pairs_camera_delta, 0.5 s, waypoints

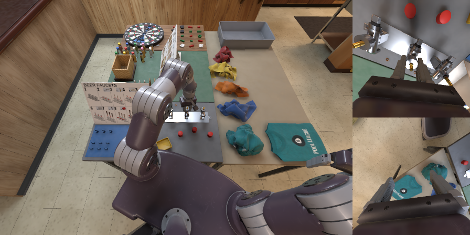R 553 194 531, 0 50 87, -91 -37 21, 94. L 72 -56 959, 1 49 87, -97 23 -12, 29. Base. Head 25 60. Camera 918, 0 -50 -87

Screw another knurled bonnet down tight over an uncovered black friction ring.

R: position x=+0 y=+0 z=+0 rotation rx=+0.1 ry=+0.0 rz=+0.0 | L: position x=+0 y=+1 z=+0 rotation rx=+0.4 ry=+31.6 rz=+56.6 grip=-6 | base forward=+0 left=+0 turn_left=+0.0
